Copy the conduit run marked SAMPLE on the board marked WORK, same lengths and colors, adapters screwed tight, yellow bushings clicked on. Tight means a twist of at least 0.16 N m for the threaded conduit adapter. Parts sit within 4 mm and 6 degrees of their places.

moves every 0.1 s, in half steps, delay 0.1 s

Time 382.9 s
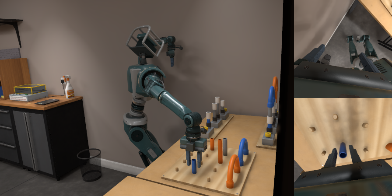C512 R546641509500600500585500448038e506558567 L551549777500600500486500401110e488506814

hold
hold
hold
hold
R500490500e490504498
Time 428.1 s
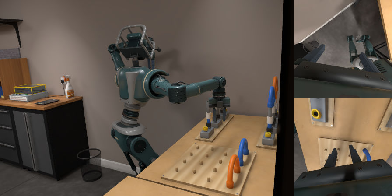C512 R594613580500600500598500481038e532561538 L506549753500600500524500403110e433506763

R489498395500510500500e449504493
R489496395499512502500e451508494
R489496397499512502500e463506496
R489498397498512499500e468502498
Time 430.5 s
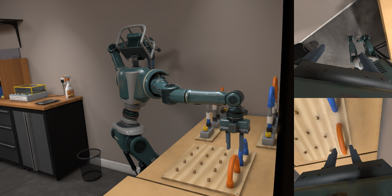C512 R586617492500600500585500448038e525562536 L506549753500600500524500403110e433506763

R497548501
R500538500500500500500
R500526500
R500512500
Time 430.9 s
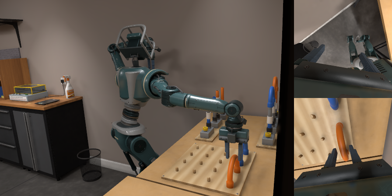C512 R585627492500600500585500448038e525564536 L506549752500600500524500403110e433506763

hold
hold
R500500500500500500462
hold
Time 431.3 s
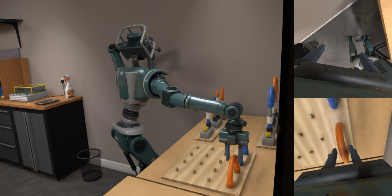C512 R585628492500600500585500448038e525565536 L506549752500600500524500403110e433506763

hold
hold
hold
hold
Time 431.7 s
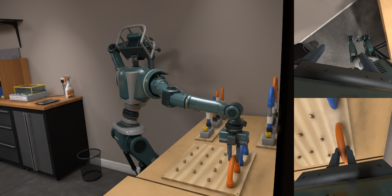C512 R585628492500600500585500448020e525565536 L506549752500600500524500403110e433506763

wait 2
R500496500 L500496500
R500484500e498490499 L500484500e500486500
R500468500e498474499 L500468500e500468500
R500454500e498458499 L500454500e500456500
R500444500e498452499 L500446500e501452496
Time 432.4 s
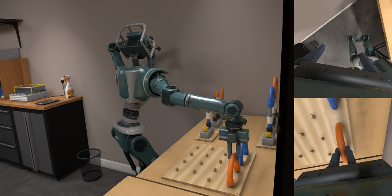C512 R585625492500600500585500448020e525562536 L506545752500600500524500403110e433503763

R500450500e498454499 L500452500e501456498
R500456500e498458499 L500456500e500458500
R500460500e498458499 L500460500e500458500
R500458500e498458499 L500460500e500458500
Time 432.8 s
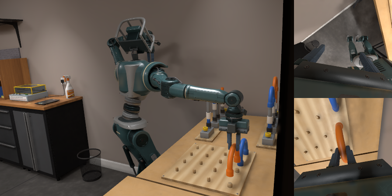C512 R585614492500600500585500448020e525553536 L506535752500600500524500403110e433494763

R500460500e500458500 L500462500e500460500
R500466500e500462500 L500466500e499462502
R500480500e500470500 L500480500e499470504
hold
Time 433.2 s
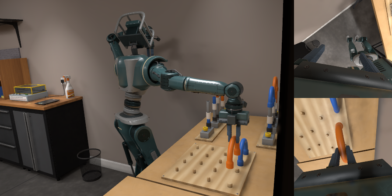C512 R585606492500600500585500448020e525544536 L506527752500600500524500403110e433485763

hold
hold
hold
hold
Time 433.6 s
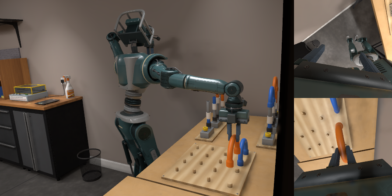C512 R585605492500600500585500448020e525542536 L506526752500600500524500403110e433483763

R504490527
R508480557
R513470582
R514466598e465494497
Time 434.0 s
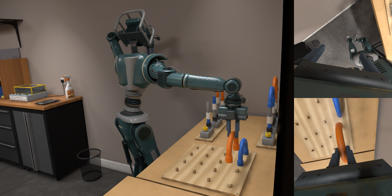C512 R586603499500600500585500448020e521541536 L506526752500600500524500403110e433483763

R516466607e473498498
R517468610e478498500
R517468610e494496500
R518468608e500496500
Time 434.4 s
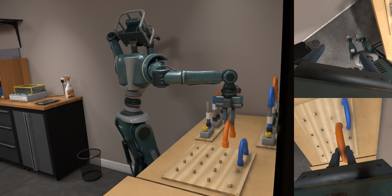C512 R589596522500600500585500448020e515540535 L506526752500600500524500403110e433483763

R516470609e511496500
R517470610e517496500 L500498500
R517470610501498498500e525498501
R517470610e533500502
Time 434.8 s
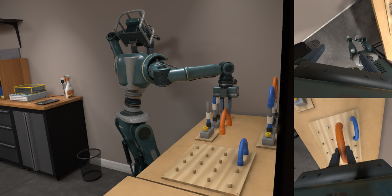C512 R592589544500600500585500448020e517539536 L506526752500600500524500403110e433483763

R517470610e545500505
R517472610502500501500e555496507
R518470608e562496511
R516470607e568496513
